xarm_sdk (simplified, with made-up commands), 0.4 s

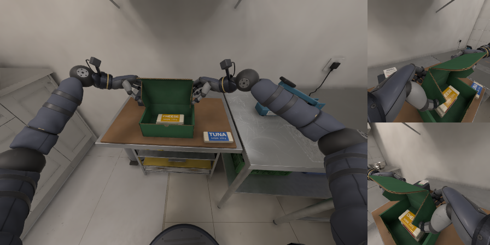R 603 -65 975, -6 73 -68, 96 22 16, 61, tips 15 9 124, 21 85 125, 4 84 125, -12 85 121, -27 83 111. L 626 134 975, -23 -70 -68, -87 45 -17, 61, tips 16 -8 124, 21 -85 126, 4 -84 125, -12 -85 122, -27 -87 110. Base. Head -3 43. Camera 134 -5 1257, 73 -4 -68, -6 -100 0
right.set_servo_cartesian([603.0, -64.6, 974.6, 166.4, -45.8, 113.0])
right.set_gripper_position(538)
right.move_thumb(15.0, 8.7, 124.2)
right.move_index(20.9, 84.6, 125.4)
right.move_middle(4.0, 84.3, 125.2)
right.move_ring(-12.0, 84.7, 121.3)
right.move_little(-27.0, 83.3, 110.8)
left.set_servo_cartesian([625.6, 133.8, 975.2, -165.9, -45.5, -127.5])
left.set_gripper_position(542)
left.move_thumb(15.6, -8.3, 124.2)
left.move_index(20.8, -84.6, 125.6)
left.move_middle(3.9, -84.3, 125.1)
left.move_ring(-12.5, -85.2, 121.7)
left.move_little(-27.1, -86.7, 109.5)
base.move(0.0, 0.0, 0.0)
head.move(-3.5, 43.0)

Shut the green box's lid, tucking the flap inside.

right.set_servo_cartesian([577.0, -60.3, 943.3, 153.8, -39.2, 121.6])
right.set_gripper_position(530)
right.move_thumb(16.2, 8.8, 124.3)
right.move_middle(3.9, 84.6, 125.2)
right.move_ring(-12.1, 84.6, 121.3)
right.move_little(-27.9, 86.7, 109.4)
left.set_servo_cartesian([599.9, 136.4, 944.0, -153.6, -39.0, -135.8])
left.set_gripper_position(532)
left.move_thumb(16.7, -9.2, 124.2)
left.move_index(20.8, -83.9, 125.7)
left.move_middle(3.8, -83.9, 125.1)
left.move_ring(-12.5, -85.4, 121.8)
left.move_little(-27.1, -86.6, 109.6)
